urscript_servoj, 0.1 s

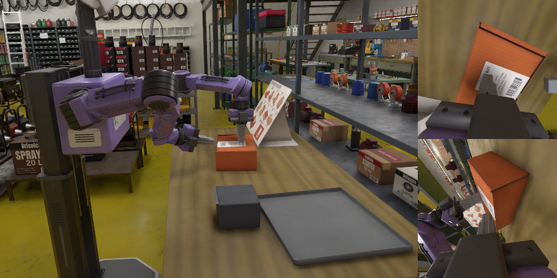R joints 109 27 48 134 -28 83 18, 469 2 108, 85 44 -29, -33 2 -94, 0. L joints 94 15 85 64 -49 -102 -4, 597 38 99, -1 -10 -99, -99 -10 2, 0. Torso joints 679. Base. Camera 427 -1260 486, 3 96 -28, 100 -4 -3
servoj([1.9040, 0.4755, 0.8462, 2.3409, -0.4811, 1.4435, 0.3091]) # right
rq_move(255) # right
servoj([1.6420, 0.2614, 1.4898, 1.1195, -0.8586, -1.7734, -0.0694]) # left
rq_move(255) # left
set_torso([0.679])
set_base([0.000, 0.000, 0.0000])

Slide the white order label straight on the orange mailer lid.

servoj([1.9119, 0.5567, 0.8204, 2.2995, -0.4668, 1.3015, 0.3539]) # right
servoj([1.6416, 0.2408, 1.4821, 1.1193, -0.8617, -1.7596, -0.0561]) # left
rq_move(254) # left
